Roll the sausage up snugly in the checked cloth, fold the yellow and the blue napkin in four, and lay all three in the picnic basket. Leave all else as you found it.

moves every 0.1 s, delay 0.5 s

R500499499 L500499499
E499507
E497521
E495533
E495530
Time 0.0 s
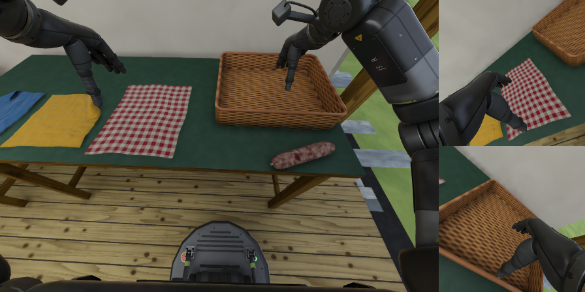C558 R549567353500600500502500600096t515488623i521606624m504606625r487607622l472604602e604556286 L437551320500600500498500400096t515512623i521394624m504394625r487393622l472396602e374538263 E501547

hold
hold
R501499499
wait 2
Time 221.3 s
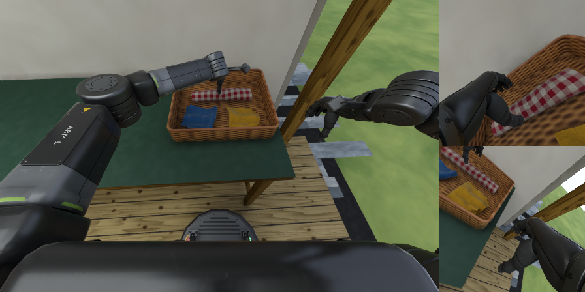C559 R577594322500600499499501600087t515496625i521598626m504598626r488598622l472598606e635547243 L498603396499597525504525403077t515499624i521408625m504407626r487407622l473409608e435555310 E500554

L462495459495500500500e455494480
L462495459495501499500e457493478
L462495460495501500500e458494475
L461496460495501500500e459496472
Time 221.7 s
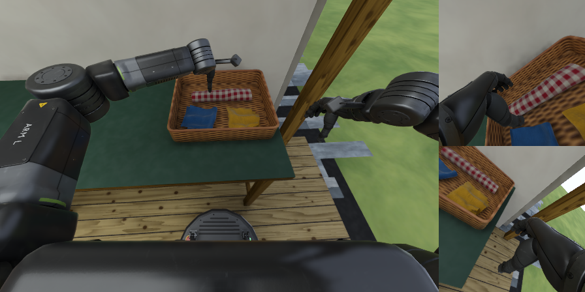C559 R577595322500600499499501600087t515496625i521598626m504598626r488598622l472598606e635547244 L486596382499598521503521402077t515499624i521408625m504407626r487407622l473409608e416552306 E500554

L461495460495500500500e462495470
L461495459495500500500
L462495459495501500500
L461495459495501500500
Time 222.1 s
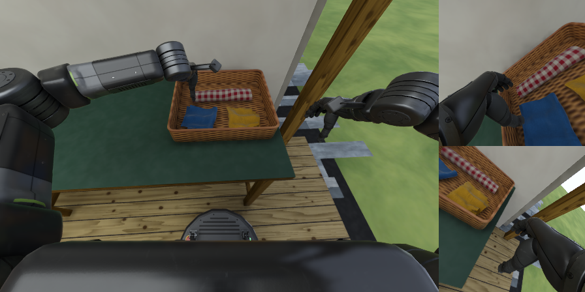C559 R577594322500600499499501600087t515496625i521598626m504598626r488598622l472598606e635547243 L471594366500599515502515401077t515499624i521408625m504407626r487407622l473409608e398550297 E500554

L462495460495501500500
L462495460495500500500
L464495462496500500500
L470496469497501500500
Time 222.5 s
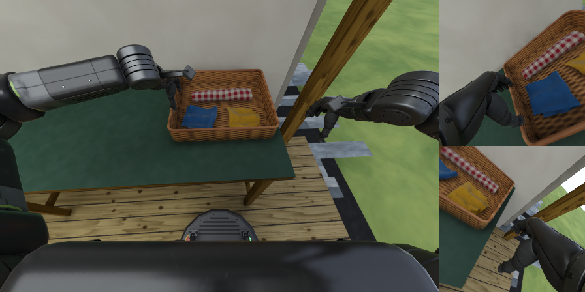C559 R577594322500600499499501600087t515496625i521598626m504598626r488598622l472598606e636547244 L456592350500600509502509400077t515499624i521408625m504407626r487407622l473409608e383548284 E500554

L479497478497501500500
L489498489
L496499496
hold
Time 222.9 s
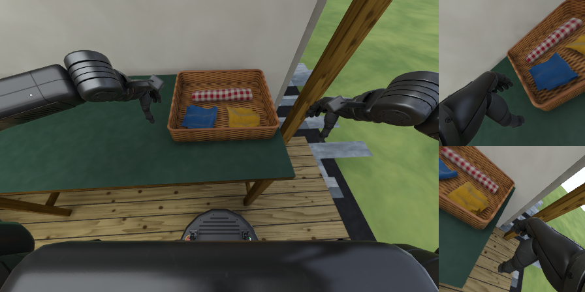C559 R577594322500600499499501600087t515496625i521598626m504598626r488598622l472598606e636547244 L441590334500600503501503400077t515499624i521408625m504407626r487407622l473409608e371548266 E500554

hold
hold
hold
hold
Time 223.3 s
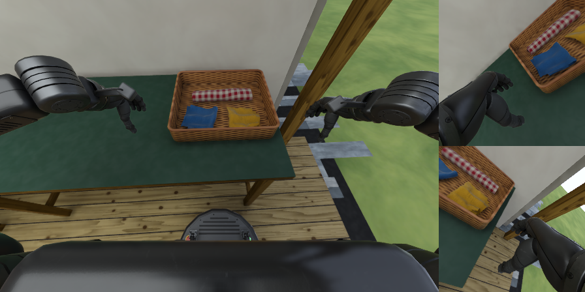C559 R577594322500600499499501600087t515496625i521598626m504598626r488598622l472598606e636547244 L433589326500600501500501400077t515499624i521408625m504407626r487407622l473409608e367548258 E500554

L500500501
hold
L500500501
hold
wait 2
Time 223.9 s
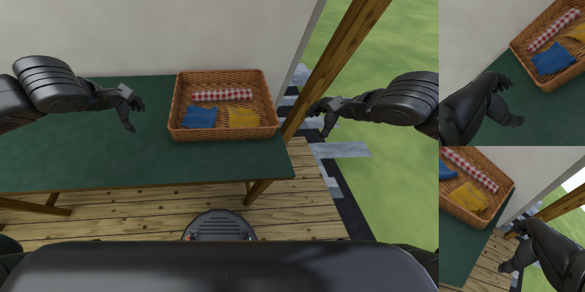C559 R577594322500600499499501600087t515496625i521598626m504598626r488598622l472598606e636547244 L433590326500600500500500400077t515499624i521408625m504407626r487407622l473409608e367548258 E500554

hold
hold
hold
hold
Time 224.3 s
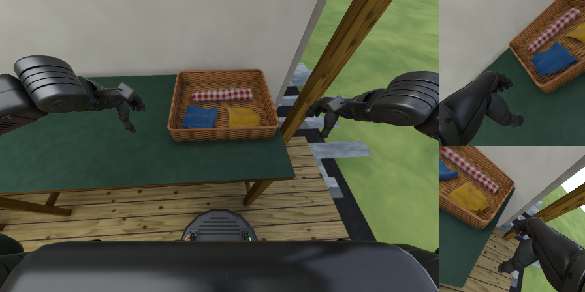C559 R577594322500600499499501600087t515496625i521598626m504598626r488598622l472598606e636547244 L433590327500600500500500400077t515499624i521408625m504407626r487407622l473409608e367548259 E500554

hold
hold
hold
hold
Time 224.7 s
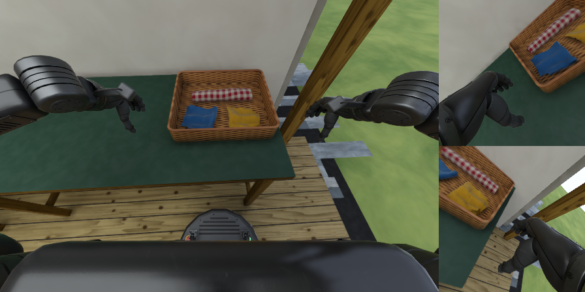C559 R577594322500600499499501600087t515496625i521598626m504598626r488598622l472598606e636547244 L433590327500600500500500400077t515499624i521408625m504407626r487407622l473409608e367548259 E500554

hold
hold
hold
hold
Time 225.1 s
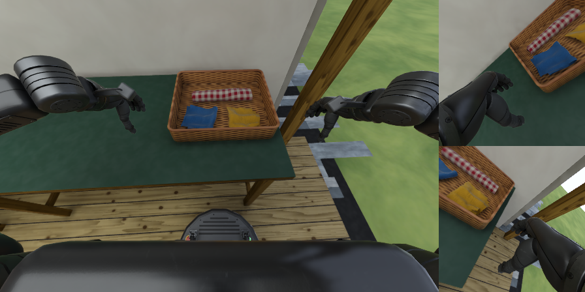C559 R577594322500600499499501600087t515496625i521598626m504598626r488598622l472598606e636547244 L433590327500600500500500400077t515499624i521408625m504407626r487407622l473409608e367548259 E500554

done
